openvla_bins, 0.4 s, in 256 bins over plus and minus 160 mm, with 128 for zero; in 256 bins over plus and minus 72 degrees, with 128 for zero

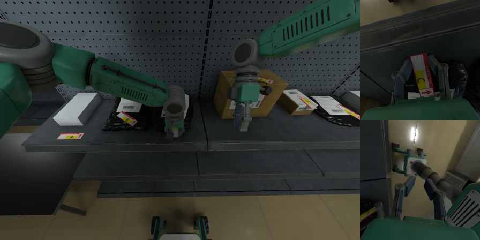R 201 21 411, 0 97 23, -1 23 -97, 23. L -24 61 579, -3 58 82, -100 0 -3, 37. Base. Head 0 45. Camera 459, 0 -70 -71

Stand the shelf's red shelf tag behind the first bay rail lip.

128 128 128 128 128 128 51 128 127 126 128 128 128 68 128 128 128 128 128
